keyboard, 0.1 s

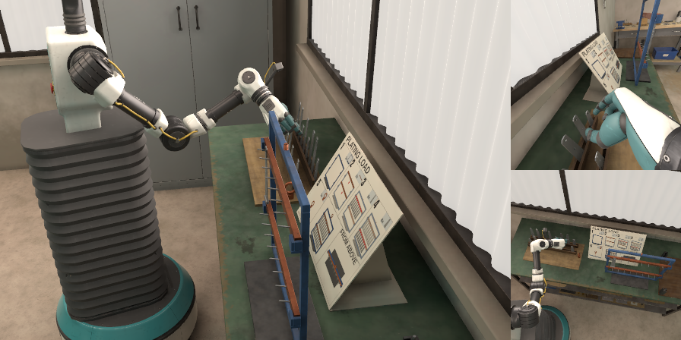R 115 708 1514, 67 74 5, 10 -2 -99, 17, tips 15 24 124, 15 70 126, 6 44 74, -10 40 66, -21 39 60. Base. Camera 1681, -2 49 87, 100 3 0

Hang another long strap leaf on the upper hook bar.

> d3 f5 s1 thumb 0 -1 0
